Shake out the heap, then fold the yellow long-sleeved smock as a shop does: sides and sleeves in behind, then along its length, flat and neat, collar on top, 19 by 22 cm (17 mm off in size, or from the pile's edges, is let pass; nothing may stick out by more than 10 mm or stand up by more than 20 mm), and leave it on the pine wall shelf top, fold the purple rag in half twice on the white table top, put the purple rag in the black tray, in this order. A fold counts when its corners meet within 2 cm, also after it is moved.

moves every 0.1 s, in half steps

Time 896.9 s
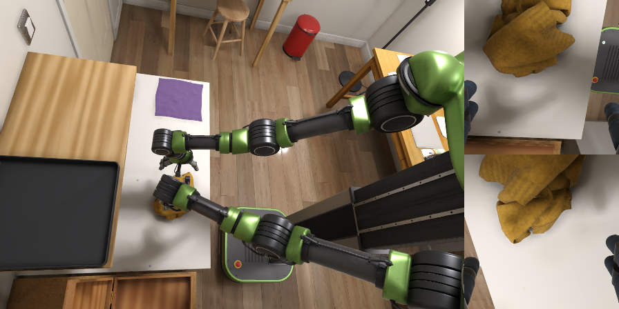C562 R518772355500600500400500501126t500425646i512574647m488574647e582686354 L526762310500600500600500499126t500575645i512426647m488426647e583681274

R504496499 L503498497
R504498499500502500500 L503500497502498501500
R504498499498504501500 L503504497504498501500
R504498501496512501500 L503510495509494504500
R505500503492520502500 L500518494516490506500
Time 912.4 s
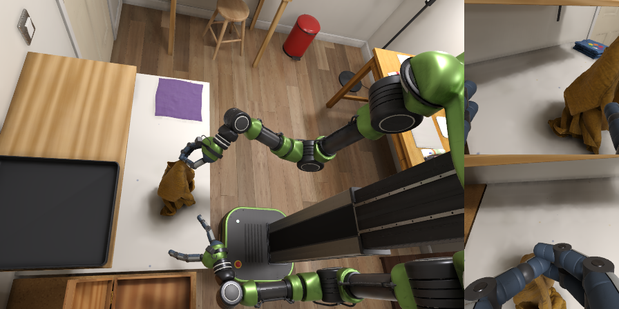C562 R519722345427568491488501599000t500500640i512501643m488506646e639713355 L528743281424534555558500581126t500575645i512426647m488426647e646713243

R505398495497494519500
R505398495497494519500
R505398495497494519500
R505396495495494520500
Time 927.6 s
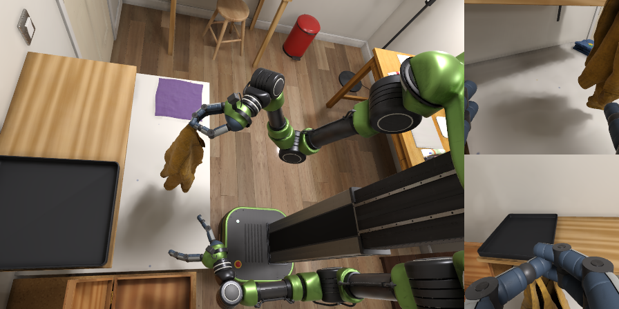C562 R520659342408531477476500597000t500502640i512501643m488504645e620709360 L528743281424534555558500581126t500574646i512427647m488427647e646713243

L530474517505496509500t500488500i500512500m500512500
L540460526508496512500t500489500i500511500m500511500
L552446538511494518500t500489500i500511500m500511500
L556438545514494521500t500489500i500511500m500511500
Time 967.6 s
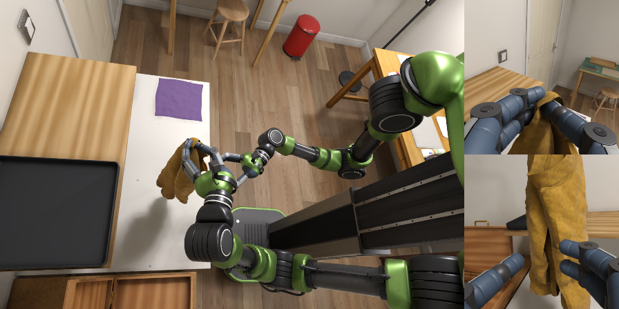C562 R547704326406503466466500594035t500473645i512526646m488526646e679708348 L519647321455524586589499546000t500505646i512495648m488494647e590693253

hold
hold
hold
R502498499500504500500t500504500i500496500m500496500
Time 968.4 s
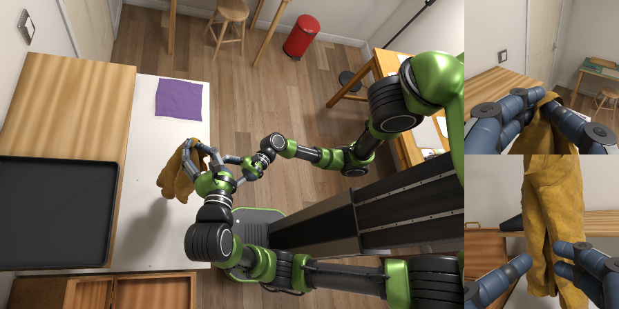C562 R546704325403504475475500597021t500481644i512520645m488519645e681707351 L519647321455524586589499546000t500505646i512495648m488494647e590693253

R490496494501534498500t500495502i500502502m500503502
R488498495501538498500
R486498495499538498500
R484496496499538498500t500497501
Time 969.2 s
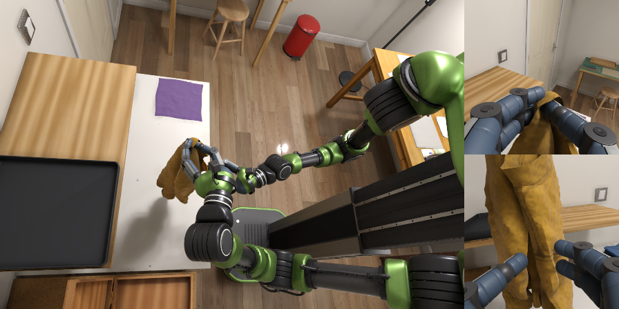C562 R539704325402508516516500599027t500477645i512521647m488522647e678707365 L519647321455524586589499546000t500505646i512495648m488494647e590693253

R473494501
R471500506500504500500
R467502507
R465502510
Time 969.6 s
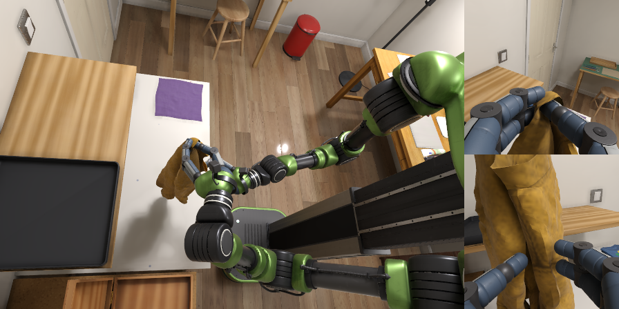C562 R534704326402507518518500598027t500477645i512521647m488522647e673709363 L519647321455524586589499546000t500505646i512495647m488494647e590693253

R467502509
R475500509
R483500505
hold
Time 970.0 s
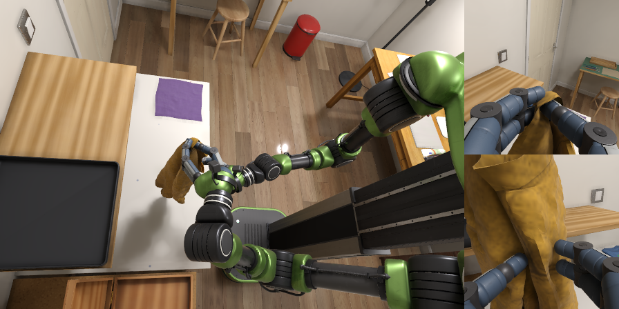C562 R530704327402507518518500598027t500477645i512521647m488522647e670710360 L519647321455524586589499546000t500505646i512495647m488494647e590693253

hold
hold
hold
hold
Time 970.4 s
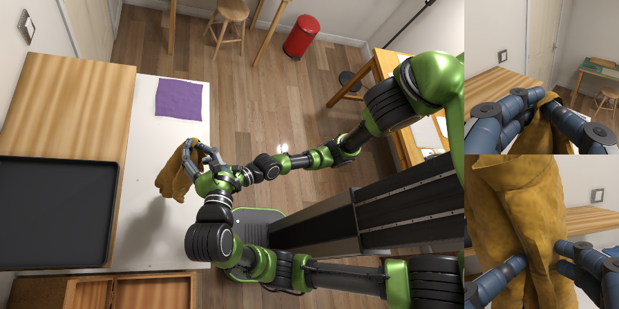C562 R529704327402507518519500598027t500477645i512521647m488522647e669710360 L519647321455524586589499546000t500505646i512495648m488494647e590693253

hold
hold
hold
hold
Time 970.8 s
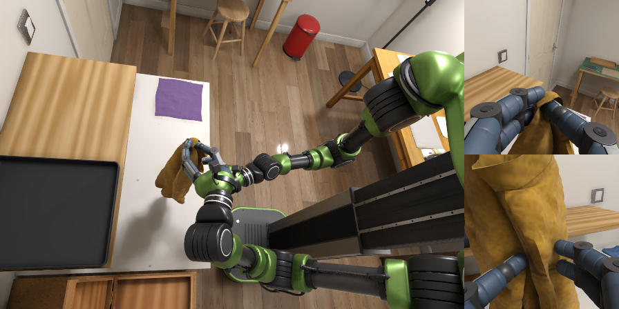C562 R529704327402507518519500598027t500477645i512521647m488522647e669710360 L519647321455524586589499546000t500505646i512495648m488494647e590693253

hold
hold
hold
hold
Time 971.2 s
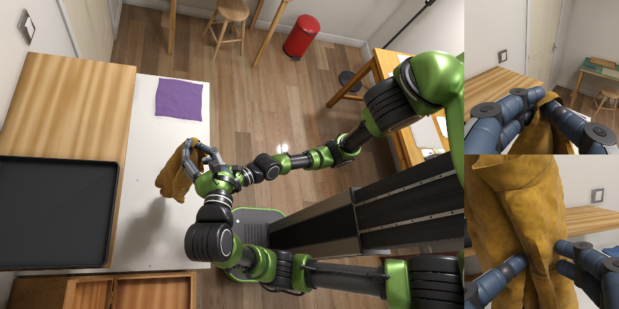C562 R529704327402507518519500598027t500477645i512521647m488522647e669710360 L519647321455524586589499546000t500505646i512495648m488494647e590693253

hold
hold
hold
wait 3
Rt500505500i500495500m500495500
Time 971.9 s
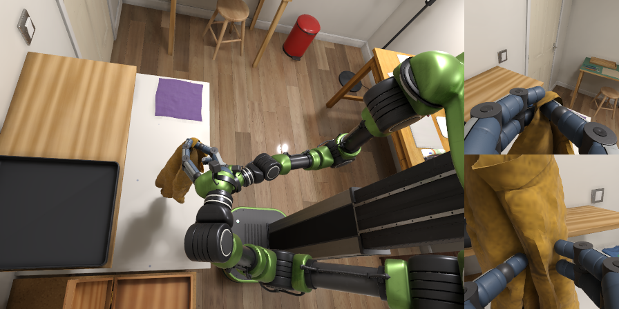C562 R529704327402507518519500598027t500477645i512521647m488522647e669710360 L519647321455524586589499546000t500505646i512495648m488494647e590693253

hold
Rt500505500i500495500m500494500
Rt500505500i500495500m500494500
Rt500505500i500495500m500494500
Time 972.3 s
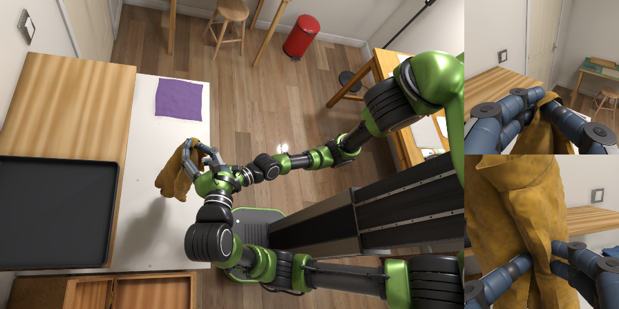C562 R529704327402507518519500598014t500483646i512515647m488515647e669710360 L519647321455524586589499546000t500505646i512495648m488494647e590693253

Rt500505500i500495500m500494500
Rt500505500i500495500m500494500
Rt500505500i500495500m500494500
Rt500505500i500495500m500494500
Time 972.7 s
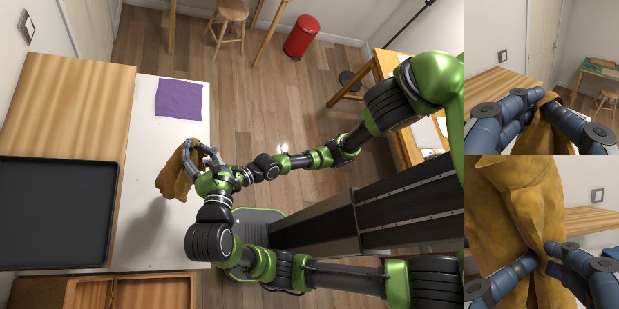C562 R529704327402507518519500598002t500489646i512510647m488508647e669710360 L519647321455524586589499546000t500505646i512495648m488494647e590693253

Rt500505500i500494500m500494500
Rt500505500i500494500m500494500
Rt500506499i500494499m500494499
Rt500503499m500496499
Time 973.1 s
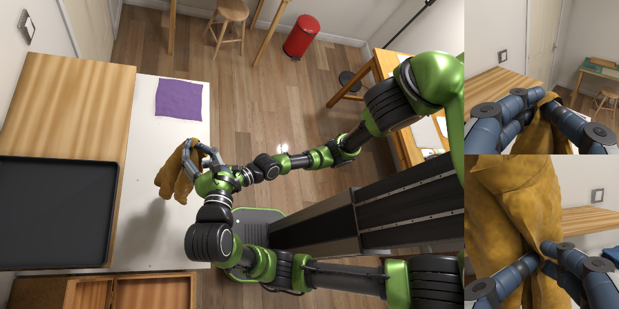C562 R529704327402507518519500598000t500491647i512507648m488506648e669710360 L519647321455524586589499546000t500505646i512495648m488494647e590693253

Rt500514493i500489495m500488494
Rt500524486i500481490m500480489
Rt500532479i500474485m500473484
R502500499
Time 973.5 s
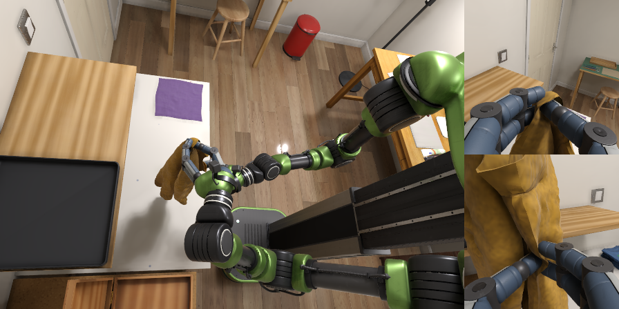C562 R529704327402507518519500598000t500493645i512504647m488504647e669710360 L519647321455524586589499546000t500505646i512495648m488494647e590693253

Ri500476486
R500498500
R500498500
R500498500
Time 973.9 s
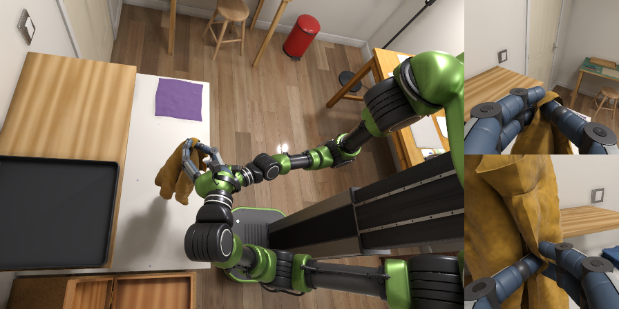C562 R529704327402507518519500598000t500493645i512504647m488504647e669711360 L519647321455524586589499546000t500505646i512495648m488494647e590693253

R500500500
R500498500
R500498500
R500498500
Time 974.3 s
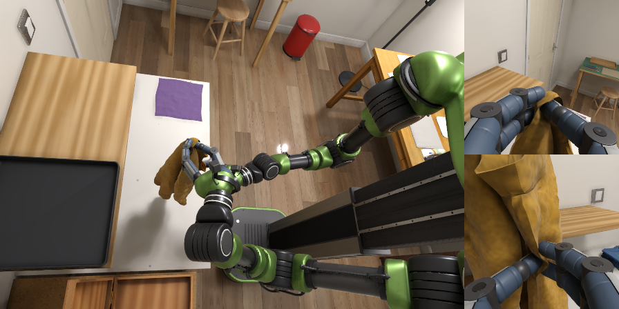C562 R529704327402507518519500598000t500493645i512504647m488504647e669711360 L519647321455524586589499546000t500505646i512495648m488494647e590693253

hold
R500500500
hold
hold
hold
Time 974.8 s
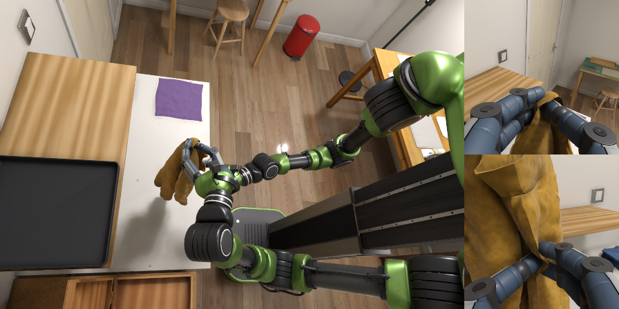C562 R528704328402507518519500598000t500493645i512504647m488504647e668711359 L519647321455524586589499546000t500505646i512495648m488494647e590693253

hold
hold
hold
hold
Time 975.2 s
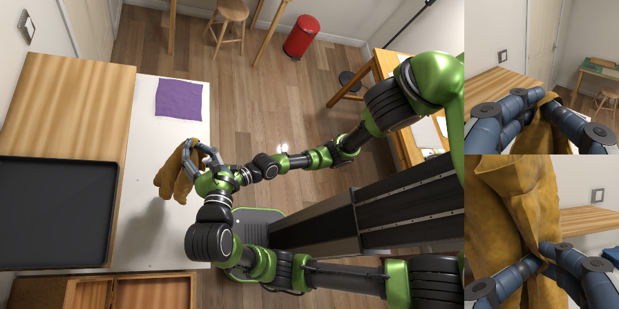C562 R528704328402507518519500598000t500493645i512504647m488504647e668711359 L519647321455524586589499546000t500505646i512495648m488494647e590693253

hold
hold
hold
hold
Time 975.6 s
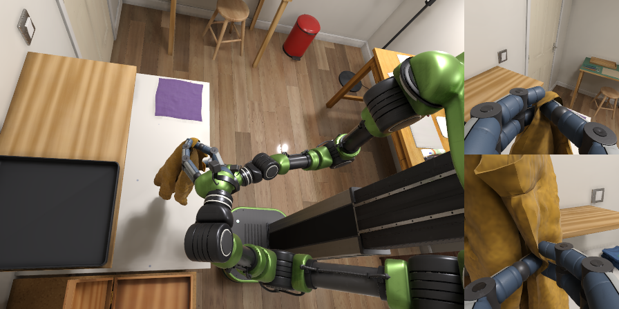C562 R528704328402507518519500598000t500493645i512504647m488504647e668711359 L519647321455524586589499546000t500505646i512495647m488494647e590693253

hold
R502498499
hold
hold
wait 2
